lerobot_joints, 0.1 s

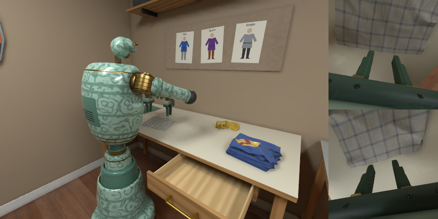R joints 76 27 -80 101 109 -115 9, 452 -92 904, -1 -1 -100, 98 18 -1, 36. L joints 63 30 -67 110 111 -130 39, 420 114 903, -2 -1 -100, -98 -19 2, 38. Torso joints 330. Base. Camera -505 -886 1320, 72 63 -29, 66 -75 -1
{"right_j1.pos": 75.6, "right_j2.pos": 26.7, "right_j3.pos": -80.4, "right_j4.pos": 100.9, "right_j5.pos": 109.3, "right_j6.pos": -114.6, "right_j7.pos": 9.5, "right_grip.pos": 33, "left_j1.pos": 62.5, "left_j2.pos": 30.1, "left_j3.pos": -66.6, "left_j4.pos": 110.1, "left_j5.pos": 111.0, "left_j6.pos": -129.7, "left_j7.pos": 38.9, "left_grip.pos": 34, "t1.pos": 330.1, "forward.pos": 0.0, "left.pos": 0.0, "turn_left.pos": 0.0}

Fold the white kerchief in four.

{"right_j1.pos": 71.1, "right_j2.pos": 25.9, "right_j3.pos": -79.8, "right_j4.pos": 97.7, "right_j5.pos": 103.2, "right_j6.pos": -111.8, "right_j7.pos": 3.9, "right_grip.pos": 32, "left_j1.pos": 56.6, "left_j2.pos": 29.6, "left_j3.pos": -64.7, "left_j4.pos": 108.5, "left_j5.pos": 103.7, "left_j6.pos": -127.9, "left_j7.pos": 35.7, "left_grip.pos": 34, "t1.pos": 330.8, "forward.pos": -0.1, "left.pos": 0.0, "turn_left.pos": 0.0}
